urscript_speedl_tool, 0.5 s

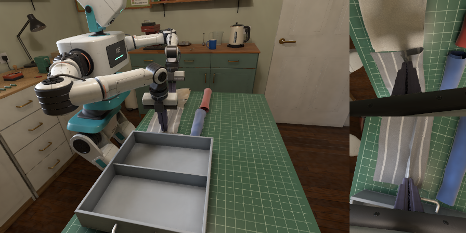R -67 449 690, 2 98 20, 99 0 -12, 2. L -35 447 919, -4 96 -28, 99 0 -14, 2. Base. Camera 508, -3 50 87, 100 5 0

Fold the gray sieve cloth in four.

speedl(in_tool([-0.008, -0.054, 0.049, 0.00, 0.00, -0.02]), a=5) # right
rq_move(248) # right
speedl(in_tool([0.013, -0.058, 0.047, 0.01, 0.01, -0.02]), a=5) # left
rq_move(248) # left
set_base([0.000, 0.000, 0.000])
